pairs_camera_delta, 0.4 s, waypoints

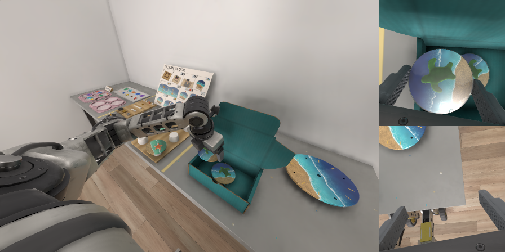R 417 147 109, 9 71 70, 83 33 -44, 104. L 76 90 469, 28 60 75, 66 45 -60, 88. Base. Camera 450, 0 -81 -59

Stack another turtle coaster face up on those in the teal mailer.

R: position x=+0 y=+0 z=+0 rotation rx=+0.0 ry=+0.0 rz=+0.0 | L: position x=+54 y=+24 z=-30 rotation rx=+0.1 ry=-0.9 rz=-1.1 grip=-18 | base forward=+0 left=+0 turn_left=+0.0
